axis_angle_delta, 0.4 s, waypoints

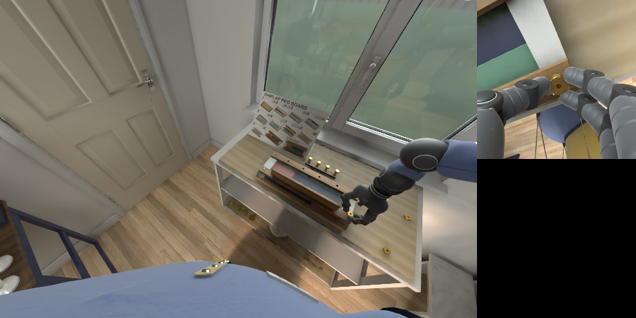R 499 -394 844, 0 0 -100, -78 -62 0, 13, tips 0 -19 176, 15 18 178, -15 16 178. Base. Camera 130 10 1516, 63 15 -76, 23 -97 -1

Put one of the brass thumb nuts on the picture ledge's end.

position: -0.1 0.0 -0.5; rotation: 0.35 0.82 -0.46 0.1; gripper: 0.0; thumb: 0.0 1.7 -0.7; index: 0.0 -1.5 -0.6; middle: 0.0 -1.3 -0.5
base: 0.0 0.0 0.0
